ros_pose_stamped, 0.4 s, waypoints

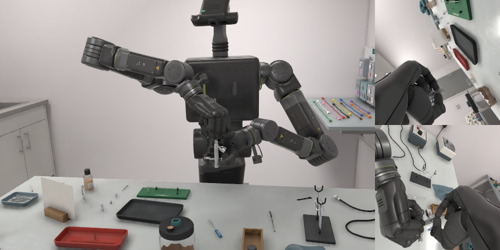R 442 -38 220, 4 3 -100, 55 83 5, 0, tips 17 38 107, 19 51 108, 7 43 68, -10 41 61, -21 40 55. L 446 -45 152, 91 -33 -24, 34 94 0, 0, tips 18 -35 106, 19 -55 108, 7 -45 63, -10 -43 56, -22 -42 51. Base. Camera 1378 -68 502, -97 -5 -24, -4 100 -4
right_pose: {position: {x: 0.4417, y: -0.0378, z: 0.2204}, orientation: {x: 0.290, y: 0.957, z: 0.023, w: 0.014}}
right_gripper: {position: 0.0000}
right_thumb: {thumb_x: 0.0174, thumb_y: 0.0381, thumb_z: 0.1066}
right_index: {index_x: 0.0191, index_y: 0.0512, index_z: 0.1080}
right_middle: {middle_x: 0.0069, middle_y: 0.0434, middle_z: 0.0684}
right_ring: {ring_x: -0.0096, ring_y: 0.0408, ring_z: 0.0605}
right_little: {little_x: -0.0212, little_y: 0.0404, little_z: 0.0547}
left_pose: {position: {x: 0.4456, y: -0.0446, z: 0.1515}, orientation: {x: 0.137, y: 0.776, z: -0.108, w: 0.606}}
left_gripper: {position: 0.0000}
left_thumb: {thumb_x: 0.0178, thumb_y: -0.0350, thumb_z: 0.1059}
left_index: {index_x: 0.0188, index_y: -0.0545, index_z: 0.1077}
left_middle: {middle_x: 0.0066, middle_y: -0.0453, middle_z: 0.0629}
left_ring: {ring_x: -0.0100, ring_y: -0.0427, ring_z: 0.0559}
left_little: {little_x: -0.0220, little_y: -0.0416, little_z: 0.0505}
base: {forward: 0.0000, left: 0.0000, turn_left: 0.000}

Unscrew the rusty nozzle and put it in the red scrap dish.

right_pose: {position: {x: 0.4417, y: -0.0373, z: 0.2203}, orientation: {x: 0.003, y: 1.000, z: 0.025, w: 0.005}}
right_thumb: {thumb_x: 0.0184, thumb_y: 0.0414, thumb_z: 0.1054}
right_index: {index_x: 0.0199, index_y: 0.0485, index_z: 0.1058}
right_middle: {middle_x: 0.0068, middle_y: 0.0434, middle_z: 0.0682}
right_ring: {ring_x: -0.0097, ring_y: 0.0403, ring_z: 0.0611}
right_little: {little_x: -0.0209, little_y: 0.0404, little_z: 0.0546}
left_pose: {position: {x: 0.4461, y: -0.0452, z: 0.1516}, orientation: {x: 0.137, y: 0.777, z: -0.108, w: 0.605}}
left_thumb: {thumb_x: 0.0192, thumb_y: -0.0550, thumb_z: 0.0939}
left_index: {index_x: 0.0240, index_y: -0.0344, index_z: 0.0899}
left_middle: {middle_x: 0.0066, middle_y: -0.0454, middle_z: 0.0630}
left_ring: {ring_x: -0.0105, ring_y: -0.0422, ring_z: 0.0565}
left_little: {little_x: -0.0215, little_y: -0.0416, little_z: 0.0509}
